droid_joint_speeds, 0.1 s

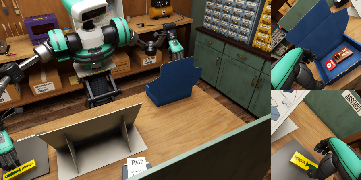R joints 66 69 -53 65 88 -55 -20, 593 -530 901, 2 -2 -100, 99 16 2, 57, tips 15 11 124, 21 82 126, 4 83 125, -13 84 122, -26 82 111. L joints 1 47 44 127 66 -100 -2, 383 423 1001, 0 0 -100, -99 14 0, 68, tips 15 -5 124, 21 -88 126, 4 -88 125, -13 -89 122, -26 -87 110. Torso joints 231. Base. Camera 1281 -249 1584, -75 33 -58, 44 90 -6

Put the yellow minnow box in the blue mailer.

[-0.18, -0.15, 0.00, -0.25, 0.07, 0.21, -0.21, 0.40, 0.000, 0.000, 0.000, 0.000, 0.000, 0.000, 0.000, 0.000, 0.000, 0.000, 0.000, 0.000, 0.000, 0.000, 0.000, 0.00, 0.01, -0.01, 0.00, 0.00, 0.00, 0.01, 0.29, 0.000, 0.000, 0.000, 0.000, 0.000, 0.000, 0.000, 0.000, 0.000, 0.000, 0.000, 0.000, 0.000, 0.000, 0.000, 0.000, 0.000, 0.000, 0.00]
